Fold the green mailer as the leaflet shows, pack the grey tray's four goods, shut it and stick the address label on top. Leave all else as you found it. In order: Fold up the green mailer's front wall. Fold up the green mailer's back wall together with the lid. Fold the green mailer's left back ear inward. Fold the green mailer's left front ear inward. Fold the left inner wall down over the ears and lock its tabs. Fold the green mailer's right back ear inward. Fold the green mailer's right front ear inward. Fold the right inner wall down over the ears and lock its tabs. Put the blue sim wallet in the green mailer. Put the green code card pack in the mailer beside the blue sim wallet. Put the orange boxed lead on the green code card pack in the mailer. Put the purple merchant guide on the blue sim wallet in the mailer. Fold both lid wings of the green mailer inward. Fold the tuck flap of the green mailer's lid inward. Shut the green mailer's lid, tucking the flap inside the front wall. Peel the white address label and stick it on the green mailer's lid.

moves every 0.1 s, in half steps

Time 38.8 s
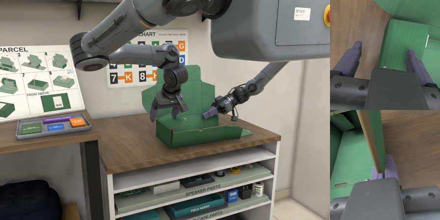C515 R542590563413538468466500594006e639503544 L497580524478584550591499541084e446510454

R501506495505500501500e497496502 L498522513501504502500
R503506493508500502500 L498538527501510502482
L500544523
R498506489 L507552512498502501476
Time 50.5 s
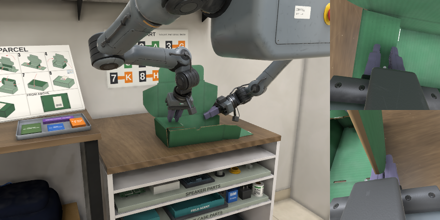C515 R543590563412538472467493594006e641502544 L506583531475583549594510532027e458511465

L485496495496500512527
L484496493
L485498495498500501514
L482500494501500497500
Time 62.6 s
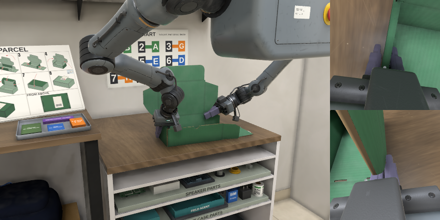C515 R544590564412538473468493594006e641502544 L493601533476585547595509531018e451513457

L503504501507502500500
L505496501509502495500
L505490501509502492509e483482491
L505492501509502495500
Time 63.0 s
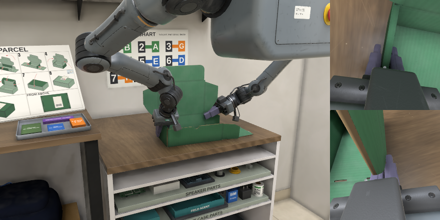C515 R544590564412538473468493594006e641502544 L494600533480584551595504531017e449511456

hold
hold
hold
hold
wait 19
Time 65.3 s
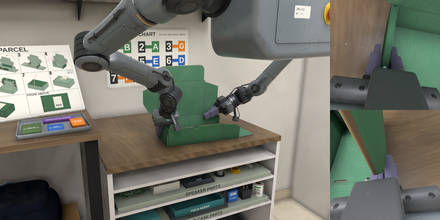C515 R544590564412538473468493594006e641502544 L494600533481583552595503531018e448510455

hold
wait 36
L501506502497500502500
L498514501496500505500
L498518501499500505500
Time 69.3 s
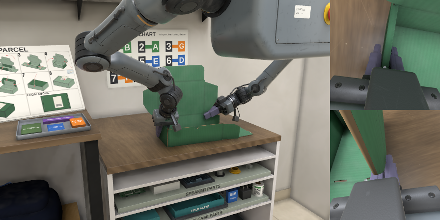C515 R544590564412538473468493594006e641502544 L494600533480584550595505530018e449511456

L498522501499500505500
L498526501
L499530503
L499532503
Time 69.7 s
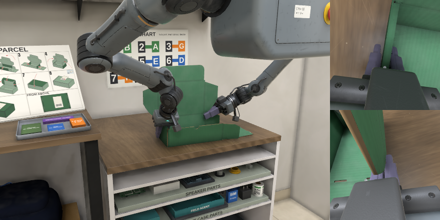C515 R544590564412538473468493594006e641502544 L494601532479585548595506530018e450512456

L499532503
L500532504
L500532504
hold
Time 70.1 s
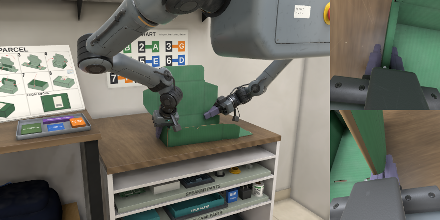C515 R544590564412538473468493594006e641502544 L494602532480586547595506530018e450512456

hold
L499532505
hold
hold
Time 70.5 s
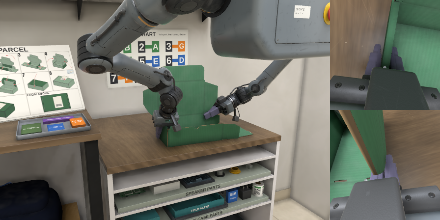C515 R544590564412538473468493594006e641502544 L494602532480586547595506530018e450512456

hold
hold
hold
hold
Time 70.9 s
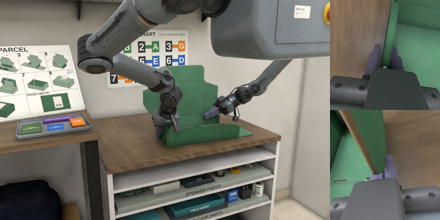C515 R544590564412538473467493594006e641502544 L494602532480586547595506530018e450512456

hold
hold
hold
hold
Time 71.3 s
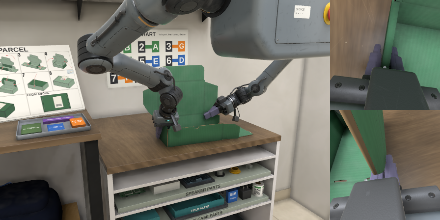C515 R544590564412538473468493594006e641502544 L494602532480586547595506530018e450512456

hold
hold
hold
L500516507509500504500
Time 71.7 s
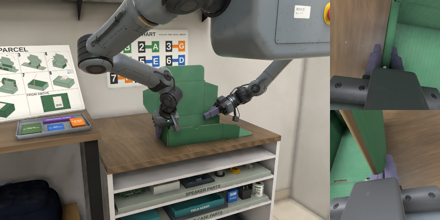C515 R544590564412538473468493594006e641502544 L494602532480586547595506530018e450512456

L501502506510500501500e494492501
L502494508511500496509
L504488507509500492500
L502490503
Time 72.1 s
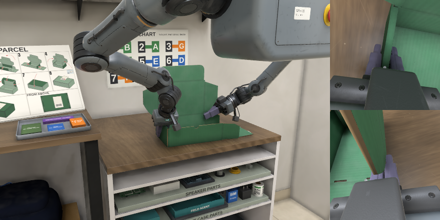C515 R544590563412538472467493594006e641502544 L494600533483584551595501531017e447511455

hold
L501498502502500499497
hold
hold
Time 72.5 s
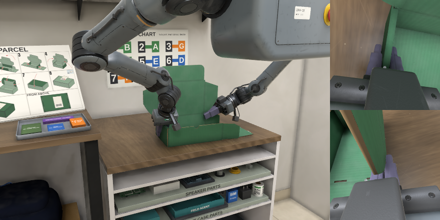C515 R544590564412538472467493594006e641502544 L494599533483584552595500531015e447510454

L503500501
hold
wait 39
R499500498500500500524 L501498502500500500485
hold
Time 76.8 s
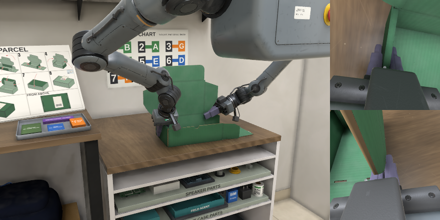C515 R544590563412538473468493594006e641502544 L494599533483584552595500531015e447510454

hold
hold
hold
hold
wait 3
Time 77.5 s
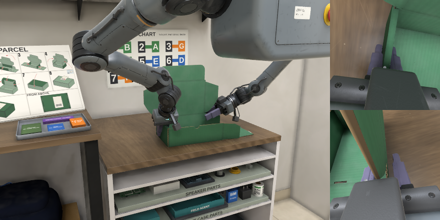C515 R544590563412538472467493594030e641502544 L494599533483584552595500531013e447510455

R527500510
R571496525500500500470
R598496532
R599496529499502498500
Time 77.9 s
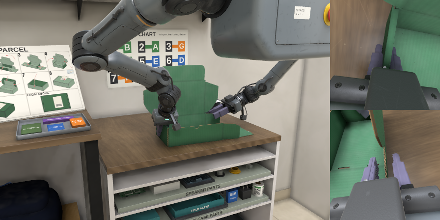C515 R554589567412538473468493594030e648500542 L494599533483584552595500530013e447510455

R571496520495512499500
R537496511486524497500
R516498504482530497500
R511498503482532497500e532494483
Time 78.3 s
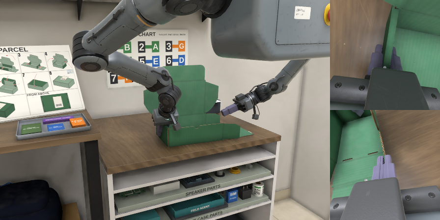C515 R567588570409538483482502598000e657499537 L494599533483584552595500531013e447510455

R513498502482532497500e530490484
R514498501482534497500
R514500501481534495500
R514500501481532495500
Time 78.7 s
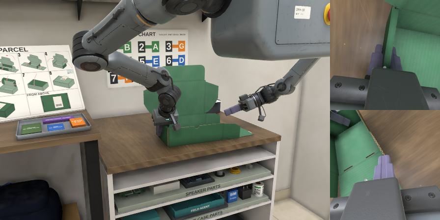C515 R570588570408540501508516598000e664497533 L494599533483584552595500531013e447510455

R513498502482532497500 L500500500
R514498501482532497500
R516498500484532496500
R516500500482532494500
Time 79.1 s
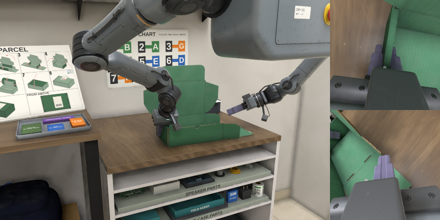C515 R573588571412544518532529590000e670495529 L494599533483584552595500531013e447510455

R512500500481532495500
R510500501482534497500
R507502500482534497500
R503502498482532497500
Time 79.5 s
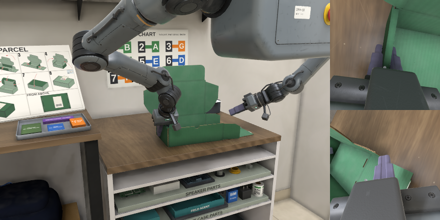C515 R576588571420550533555540574000e674494526 L494599533483584552595500531013e447510455

R499502498484532496500
R497502499482532494500
R495502499481532495500e494498506
R490502499482532497500
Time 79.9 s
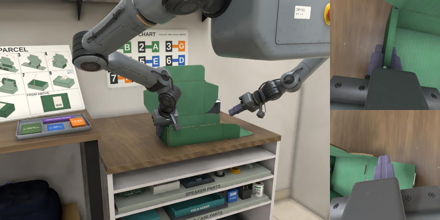C515 R575588570431558544572546552000e674493526 L494599533483584552595500531013e447510455

R489504497482532497500
R489504497481532495500
R493502500486524497500
hold
